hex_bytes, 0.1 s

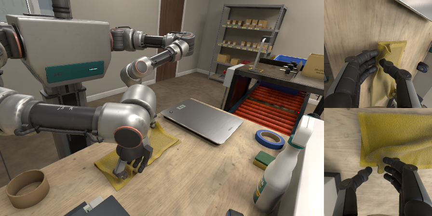R -63 398 354, -10 99 12, 55 -5 84, 28, tips 0 -23 145, 23 20 147, 0 23 146, -23 21 147. L -19 409 611, 41 85 -33, 66 -53 -53, 7, tips 0 12 145, 23 -9 146, 0 -13 148, -23 -10 146. Camera 445, 4 46 89, 100 -8 0

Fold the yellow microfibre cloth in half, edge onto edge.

7FF80A7DC80780271FEE88008008008008008008007E6800800800800800800800800800800FFF800800800800800800800800800800800800
